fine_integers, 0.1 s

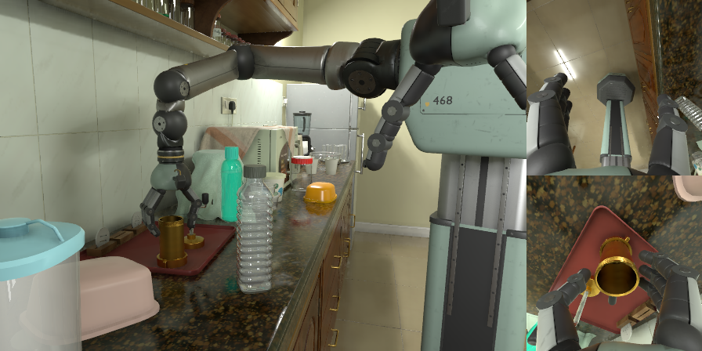R 406 -561 936, 0 -1 -100, 93 -37 0, 71, tips 0 -44 144, 23 43 146, 0 44 146, -23 42 146. L 585 63 1152, 0 0 -100, 0 -100 0, 126, tips 0 76 145, 23 -74 147, 0 -74 147, -23 -74 147. Base. Camera 964 137 1191, -78 -61 -16, -61 79 1
40640,-56070,93608,25943,17651,-121,7125,0,-4447,14431,2303,4312,14599,0,4449,14632,-2303,4234,14612,58507,6308,115205,-31396,1,32,12610,0,7574,14486,2303,-7404,14655,0,-7404,14655,-2303,-7404,14655,0,0,0

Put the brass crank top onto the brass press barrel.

40662,-56075,93584,25968,17624,-130,6760,0,-4412,14432,2303,4266,14596,0,4223,14633,-2303,4246,14620,58533,6319,115164,-31407,0,21,12610,0,7573,14486,2303,-7404,14655,0,-7404,14655,-2303,-7404,14655,0,0,0
